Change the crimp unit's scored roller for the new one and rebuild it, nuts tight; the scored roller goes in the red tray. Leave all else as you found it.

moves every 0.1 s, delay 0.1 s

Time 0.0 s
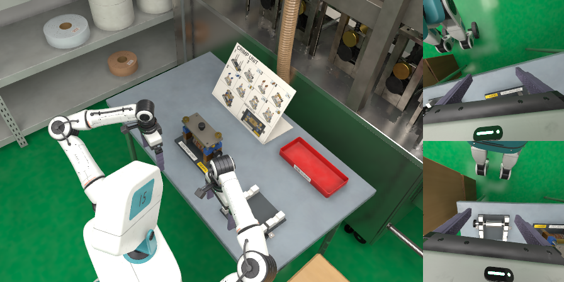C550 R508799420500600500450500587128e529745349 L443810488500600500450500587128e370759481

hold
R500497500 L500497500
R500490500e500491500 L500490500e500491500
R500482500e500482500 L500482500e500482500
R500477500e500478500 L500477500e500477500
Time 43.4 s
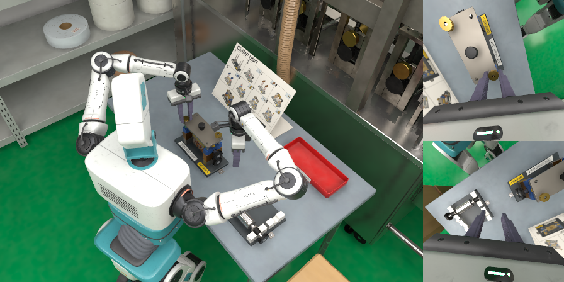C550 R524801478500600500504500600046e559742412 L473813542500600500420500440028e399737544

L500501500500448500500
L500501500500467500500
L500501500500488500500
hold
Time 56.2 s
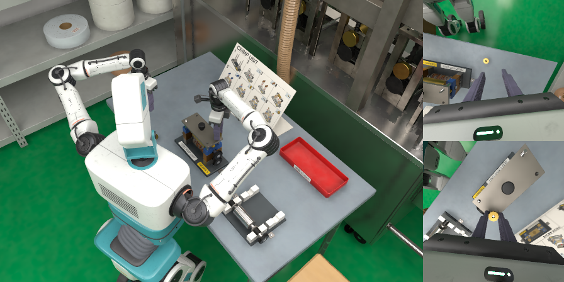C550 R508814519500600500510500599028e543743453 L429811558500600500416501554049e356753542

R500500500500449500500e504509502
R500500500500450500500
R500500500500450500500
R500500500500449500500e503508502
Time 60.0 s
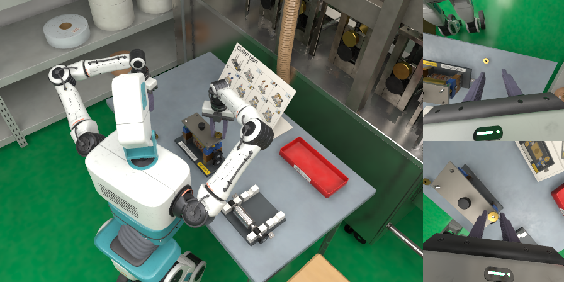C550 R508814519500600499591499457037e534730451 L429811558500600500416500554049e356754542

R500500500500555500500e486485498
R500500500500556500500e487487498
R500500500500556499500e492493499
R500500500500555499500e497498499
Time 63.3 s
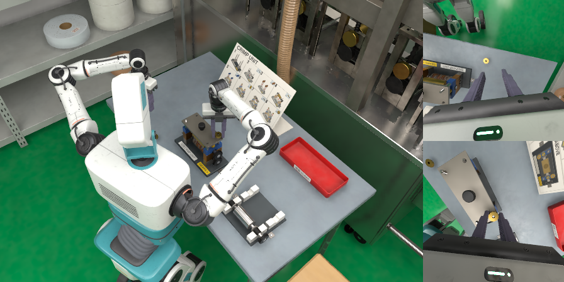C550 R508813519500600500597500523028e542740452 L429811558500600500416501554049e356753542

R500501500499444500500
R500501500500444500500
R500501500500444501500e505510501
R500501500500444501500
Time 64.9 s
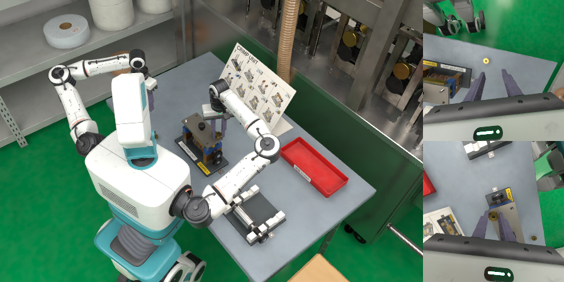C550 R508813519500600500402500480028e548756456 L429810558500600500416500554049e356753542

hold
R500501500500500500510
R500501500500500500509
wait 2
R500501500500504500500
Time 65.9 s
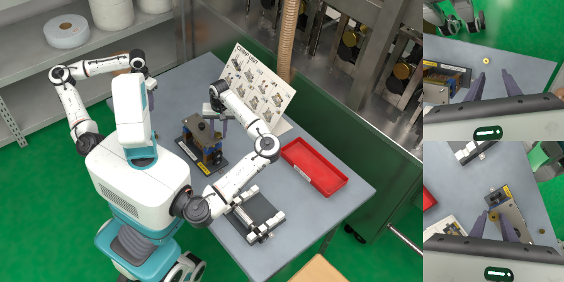C550 R508814519500600500403500523037e547754455 L429810558500600500416500554049e356753542

R500500500500556500500e498492498
R500500500500556500500
R499499500500556500500e497489497
R500500500500556500500
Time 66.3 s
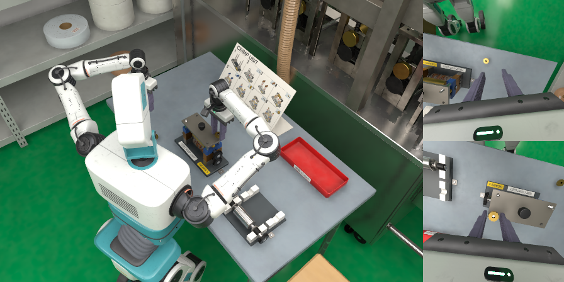C550 R508814519500600500452501588037e546750454 L429810558500600500416500554049e356753542

R500500500500556500500
R500500500500555500500
R500500500501555500500e496488497
R500500500500556500500
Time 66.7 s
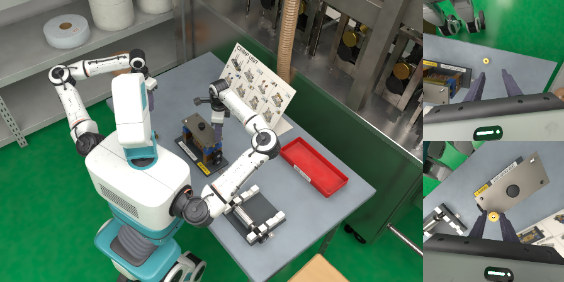C550 R508814519500600499533500595037e545746453 L429810558500600500416500554049e356753542

R500500500500556500500
R500500500500556500500
R500500500500556500500e494487497
R500499500500556499500
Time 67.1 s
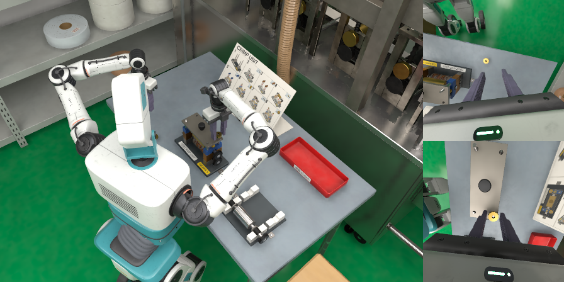C550 R508814519500600499592501539037e542741452 L429810558500600500416500554049e356753542

R500500500500555499500
R500500500501555500500
R500500500501556500500e491486497
R500500500500556500500
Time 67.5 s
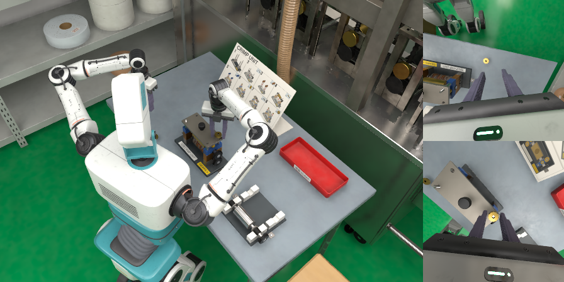C550 R508814519500600500591500458037e539735451 L429810558500600500416500554049e356753542

R500500500500555500500
R500500500500555500500
R500500500500556500500
R500500500500556500500e484485499
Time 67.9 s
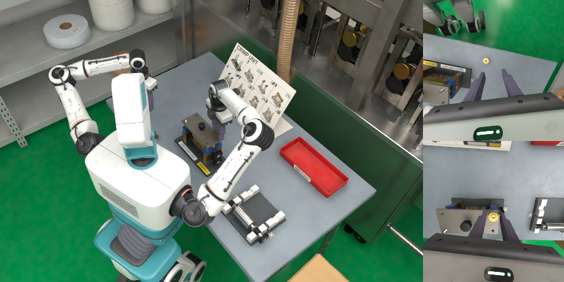C550 R508814519500600500530500405037e535730451 L429810558500600500416500554049e356753542

R500500500500556500500
R500499500500556500500
R500500500500555500500
R500500500500551500500
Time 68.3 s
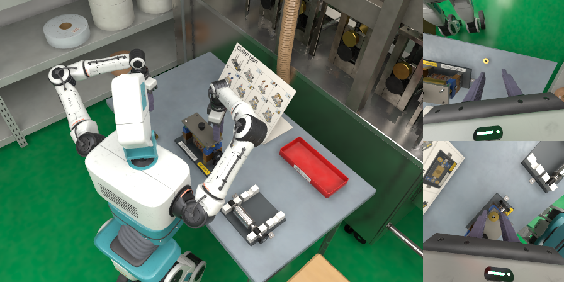C550 R508814519500600500449500414037e527724450 L429810558500600500416500554049e356754542

R500500500500532500500
R500500500500512500500
hold
R500500500499500500463
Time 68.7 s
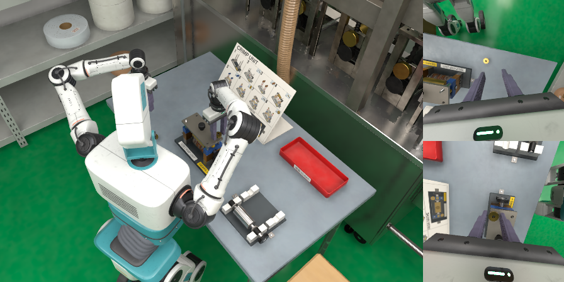C550 R508814519500600500419500441037e525722450 L429810558500600500416500554049e356754542

hold
hold
hold
R500500500501496500500
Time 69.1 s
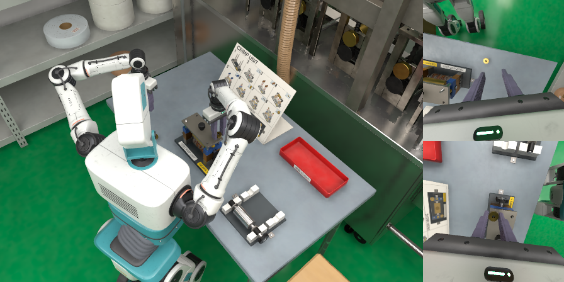C550 R508814519500600499419499441029e525722450 L429810558500600500416500554049e356754542

R500500500501476500500
R500500500500455500500
R500500500500446500500
R500500500500445500500
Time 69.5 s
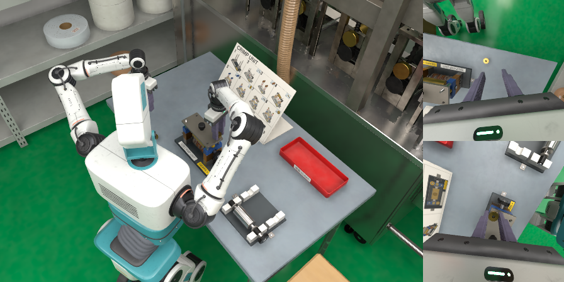C550 R508814519500600500453500412029e530726450 L429810558500600500416501554049e356754542

R500500500500445500500
R500500500500444500500e513512501
R500500500500444501500
R500500500500445501500
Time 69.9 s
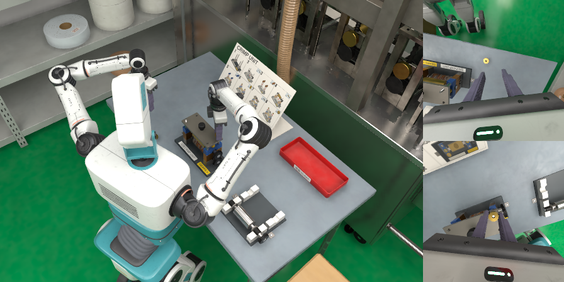C550 R508814519501600500534500406029e536732451 L429810558501600500416501554049e356753542

R500500500500445500500
R500500500500444500500e509511502
R500500500500444500500
R500500500500444500500
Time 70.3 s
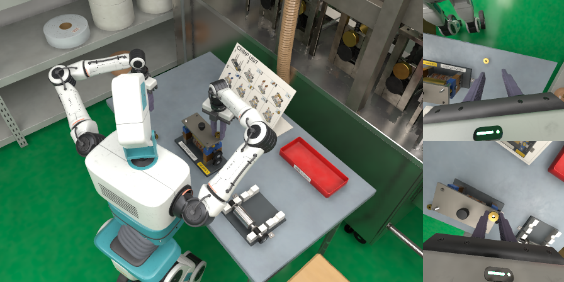C550 R508813519500600500592500462029e540737452 L429810558501600500416501554049e356753542

R500500500499444500500
R500500500499444500500
R500500500500444500500e505510502
R500500500500445501500
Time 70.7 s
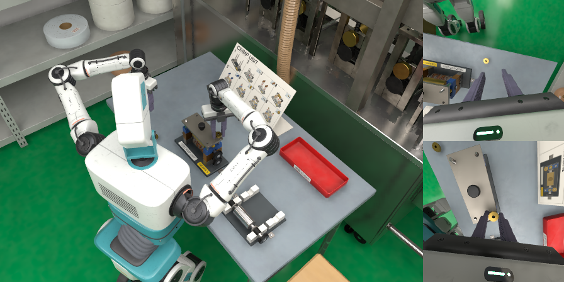C550 R508813519500600500590500543029e543743453 L429810558500600500416501554049e356753542

R500500500500445501500
R500501500500444500500
R500501500500444500500e503509502
R500501500499444500500
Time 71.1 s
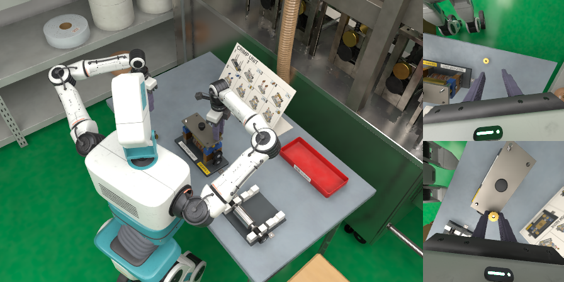C550 R508813519500600500529500596029e545747454 L429810558500600500416501554049e356753542

R500501500499444500500
R500501500500444500500
R500501500500444500500e502508502
R500501500499444500500
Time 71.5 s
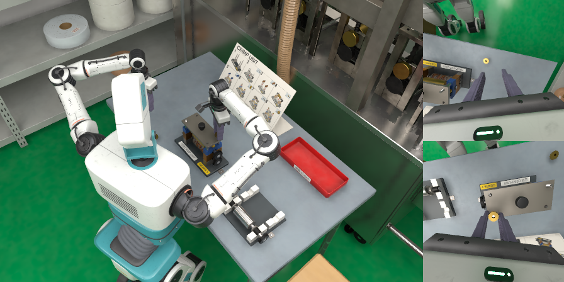C550 R508813519500600500448500585029e547751455 L429810558500600500416501554049e356753542

R500501500499444500500
R500501500499444500500
R500501500500445500500e501506502
R500501500500448500500
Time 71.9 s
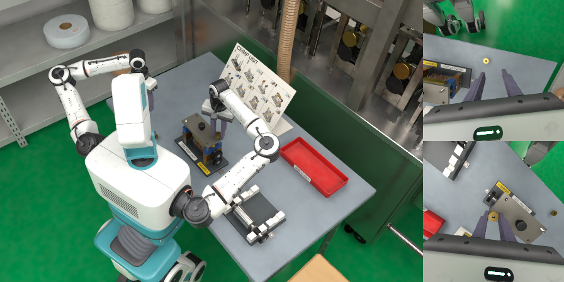C550 R508813519500600500402500519029e547755456 L429810558500600500416501554049e356753542

R500501500500467500500
R500501500500488500500
hold
hold
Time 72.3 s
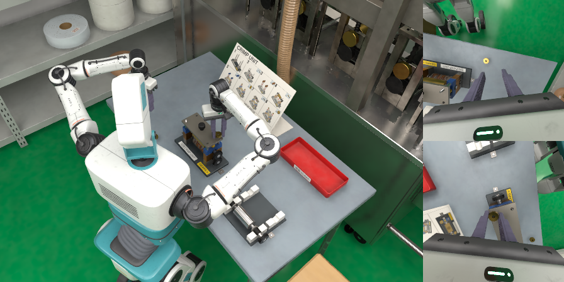C550 R508813519500600500402500479029e548756456 L429810558500600500416501554049e356753542

R500501500500500500510
R500501500500500500509
hold
hold
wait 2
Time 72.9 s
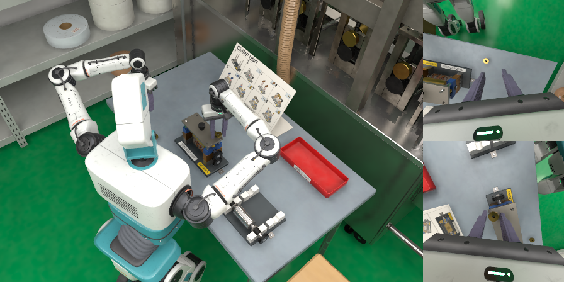C550 R508814519500600500402500479038e548756456 L429810558500600500416500554049e356754542

R500500500500504500500
R500500500500523500500
R500500500500544500500
R500499500500554500500e498490498
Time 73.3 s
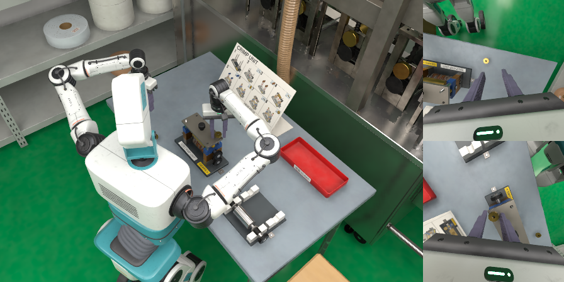C550 R508814519500600500401500513038e547755456 L429810558500600500416501554049e356754542

R500499500500556500500
R500500500500556500500
R500501500500556500500
R500500500500556500500e497490498
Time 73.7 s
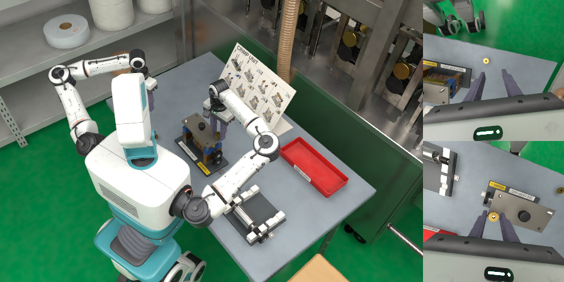C550 R508814519500600500452501588038e546752455 L429810558500600500416500554049e356753542

R500500500500556500500
R499499500501555500500
R500500500500555500500
R500500500500556500500e496488497
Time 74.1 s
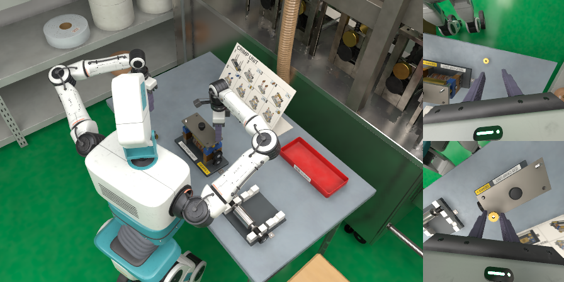C550 R508814519500600500523500597038e545748454 L429810558500600500416500554049e356753542

R500500500500556500500
R500499500500556500500
R500500500500556500500
R500500501501556500500e494487497
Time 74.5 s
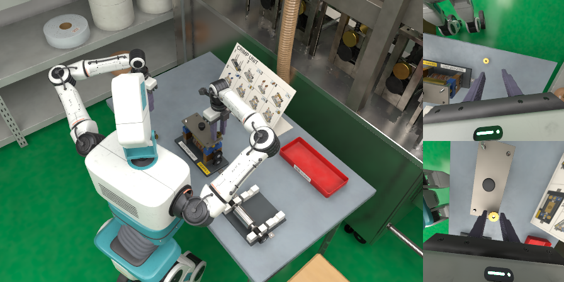C550 R508814519500600499588500548038e543743453 L429810558500600500416500554049e356753542

R500500500500555500500
R500499500500555500500
R500500500500556499500
R500500500500556499500
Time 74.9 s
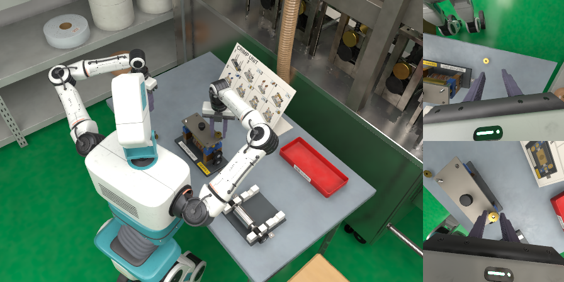C550 R508814519500600500595500467038e540738452 L429810558500600500416500554049e356753542

R500500500500556500500e490485497
R500500500500556500500
R500500500500555500500
R500500500500555500500
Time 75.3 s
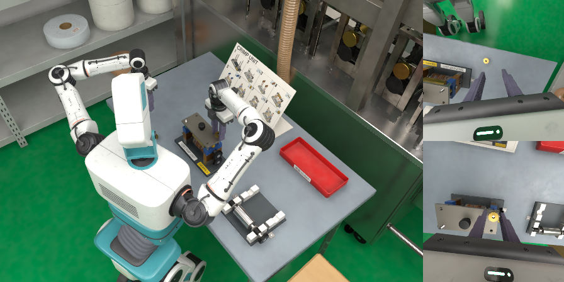C550 R508814519500600500539500408038e536732451 L429810558500600500416500554049e356753542

R500500500500556499500
R500500500500556499500
R500499500500555500500e483485498
R500500500500555500500
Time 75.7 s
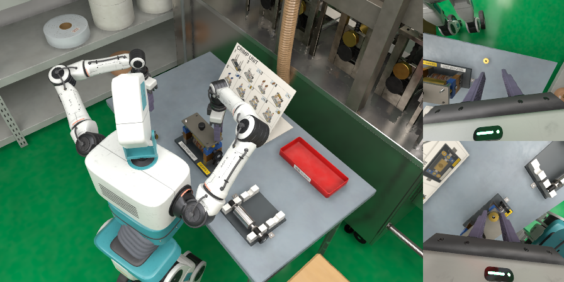C550 R508814519500600500458500409038e530726450 L429811558500600500416500554049e356753542

R500500500500552500500
R500500500500533500500
hold
hold
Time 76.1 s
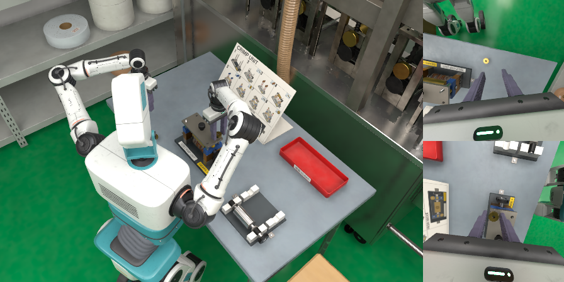C550 R508814519500600500420500441038e525722450 L429810558500600500416500554049e356753542

R500500500500500500463
hold
hold
hold
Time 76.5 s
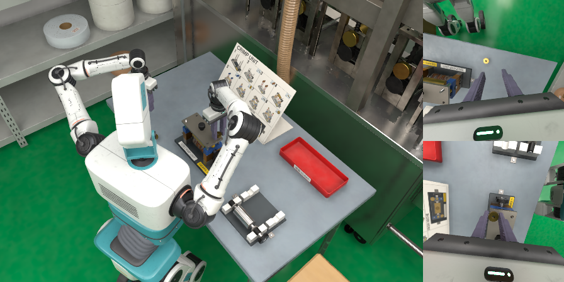C550 R508814519500600500419500441029e525722450 L429810558500600500416501554049e356753542

R500500500500496500500
R500500500500476500500
R500500500500455500500
R500500500500446500500
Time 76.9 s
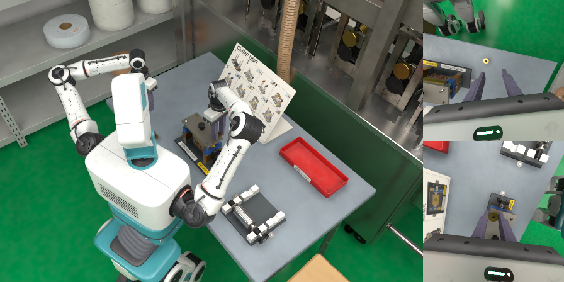C550 R508814519500600500444500417029e529725450 L429810558500600500416501554049e356753542

R500500500500445500500
R500500500500445500500
R500500500500444501500
R500500500500444501500
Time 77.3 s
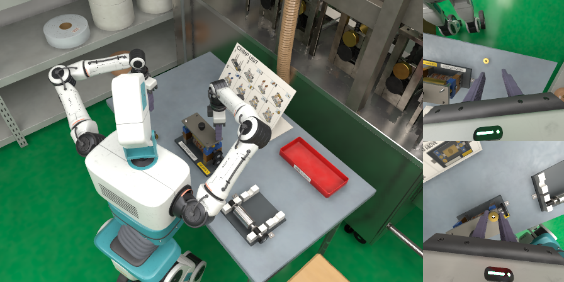C550 R508814519500600500524500403029e535731451 L429810558501600500416501554049e356753542

R500500500500445500500e510511502
R500500500500445500500
R500500500500444500500
R500500500500444500500
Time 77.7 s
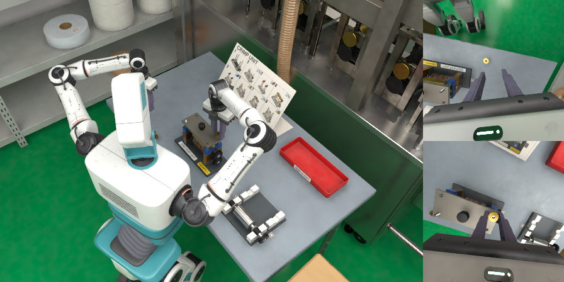C550 R508814519500600500588500452029e540736452 L429810558501600500416501554049e356753542

R500500500500444500500
R500500500499444500500e505511502
R500500500499444500500
R500500500500444500500
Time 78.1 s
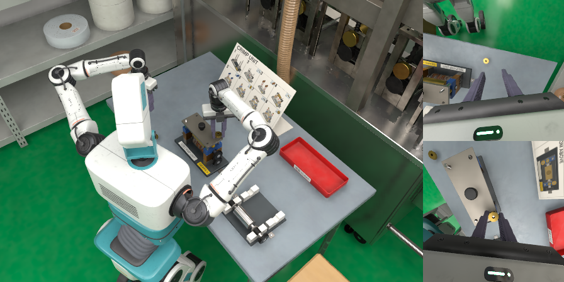C550 R508813519500600500594500534029e543742453 L429811558500600500416501554049e356754542

R500500500500444501500
R500500500500445500500e504509502
R500500500500445500500
R500500500499444500500
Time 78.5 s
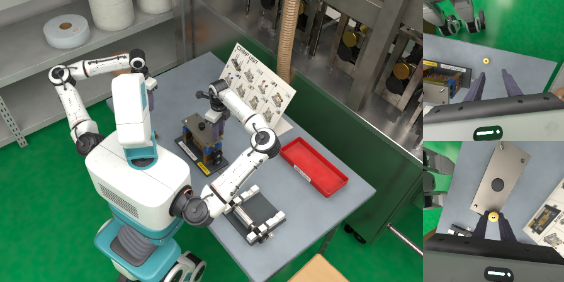C550 R508813519500600500539500592029e545747453 L429810558501600500416501554049e356753542

R500500500500444500500
R500500500500444500500e503508502
R500501500499444500500
R500501500499444500500
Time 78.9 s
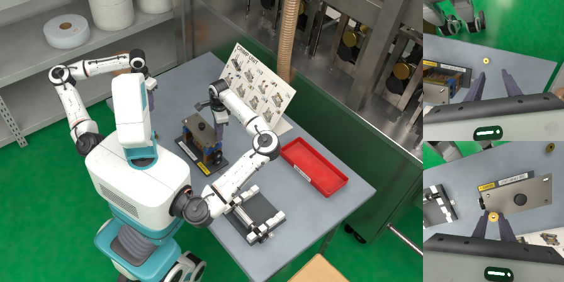C550 R508813519500600500457500590029e546751455 L429810558501600500416501554049e356753542

R500501500499444500500
R500501500499444500500e501507502
R500501500499444500500
R500501500500444500500
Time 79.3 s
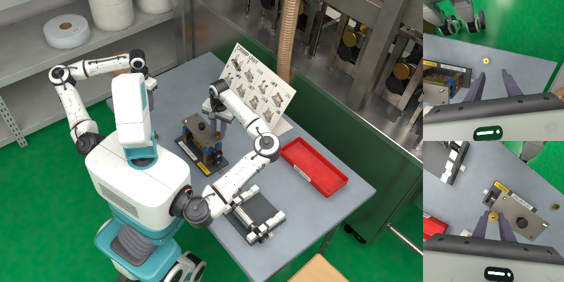C550 R508813519500600500404500529029e547754455 L429810558500600500416501554049e356753542

R500501500500448500500
R500501500500468500500
R500501500500488500500
hold
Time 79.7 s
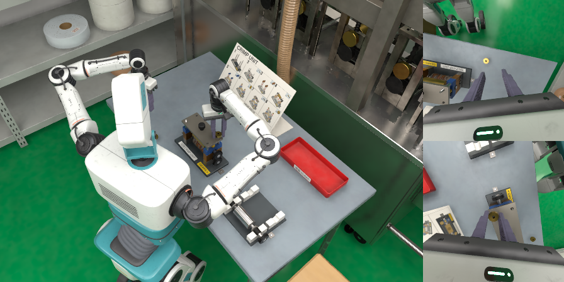C550 R508813519500600500402500479029e548757456 L429810558500600500416501554049e356753542

hold
R500501500500501500510
R500501500500501500508
hold
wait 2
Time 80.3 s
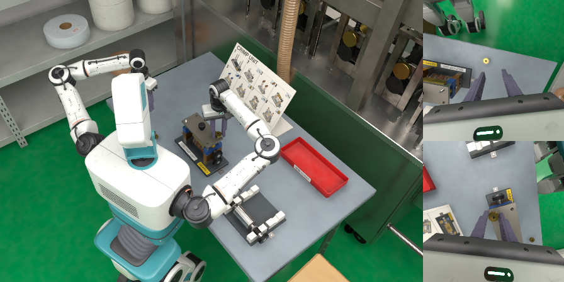C550 R508814519500600500402500480037e548757456 L429810558500600500416501554049e356753542

R500500500500500500500
R500500500500503500500
R500500500500522500500e498494500
R500499500500542500500
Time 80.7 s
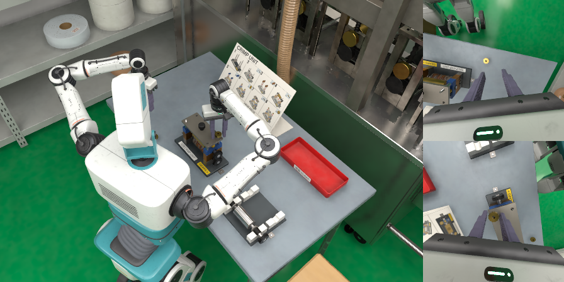C550 R508814519500600500400500493037e548756456 L429810558500600500416500554049e356753542

R500499500500551500500
R500500500500553500500
R500500500500553500500e498490498
R500500500500553500500
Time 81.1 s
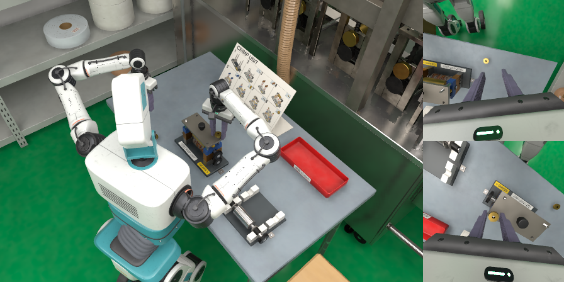C550 R508814519500600500424500565037e547753455 L429810558500600500416500554049e356753542

R500500500500553500500
R500501500500553500500
R500500500500553500500
R499500500500553500500e496489497
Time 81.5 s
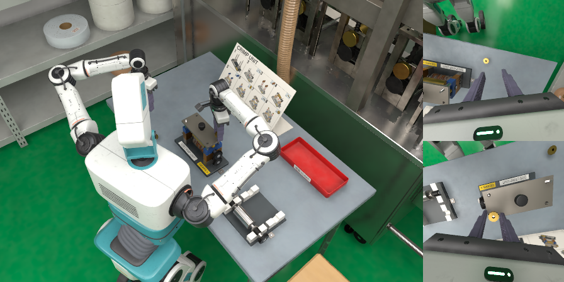C550 R508814519500600500493500600037e546750454 L429810558500600500416500554049e356753542

R500500500500553500500
R500499500500553500500
R500499500500553500500
R500500501501553500500
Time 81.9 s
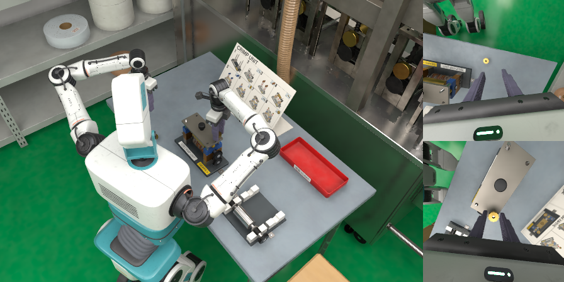C550 R508813519500600499566500575037e544745453 L429810558500600500416500554049e356754542

R500500500500553500500e495487497
R500500500500553500500
R500500500500552500500
R500500500500552500500
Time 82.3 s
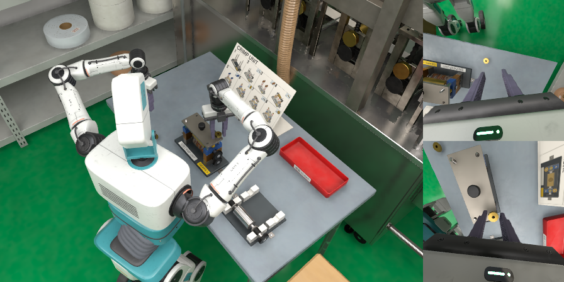C550 R508814519500600500600500505037e542740452 L429810558500600500416501554049e356753542

R500500500500553499500
R500500500500553499500e491486498
R500500500500553500500
R500500500500553500500
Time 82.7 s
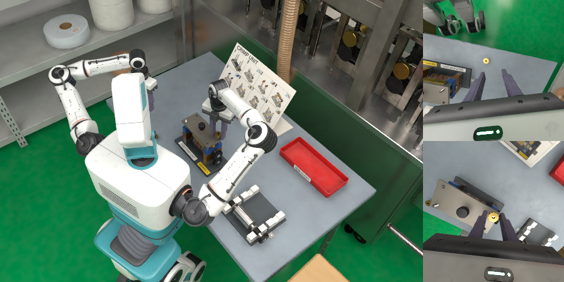C550 R508814519500600500574500433037e539735452 L429810558500600500416501554049e356753542

R500500500500553500500
R500499500500549500500e489486497
R500500500500531500500
hold
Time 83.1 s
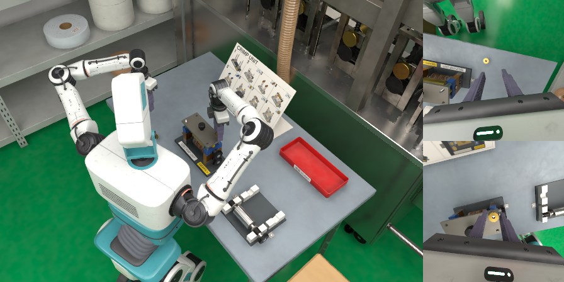C550 R508813519500600500517500401037e535730451 L429810558500600500416501554049e356753542

hold
R500500500500500500463
hold
hold
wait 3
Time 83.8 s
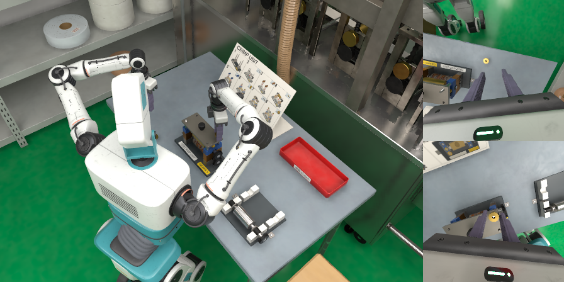C550 R508814519500600500515500401037e535730451 L429810558500600500416501554049e356753542

hold
R500500500
R500500500500496500500
R500500500500478500500
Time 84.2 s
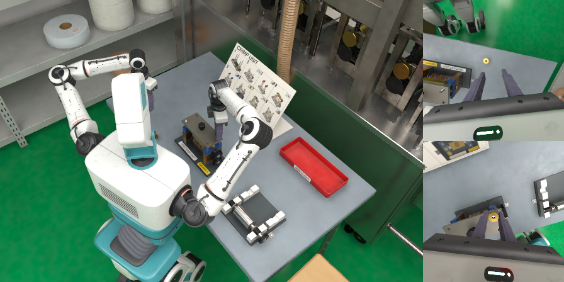C550 R508814519500600500516500401029e535730451 L429810558500600500416501554049e356753542

R500500500500459500500
R500500500500451500500
R500500500500449500500
R500500500500449500500
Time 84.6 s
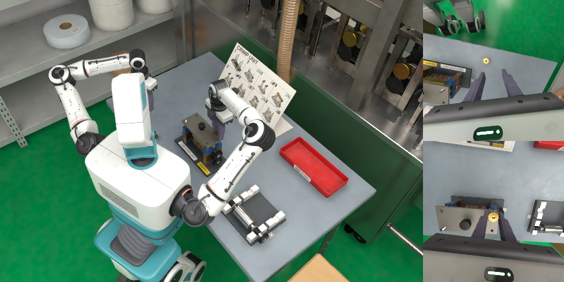C550 R508814519500600500569500427029e539736452 L429810558500600500416501554049e356753542

R500500500500449500500
R500500500500449500500e506510501
R500500500500448500500
R500500500500448500500
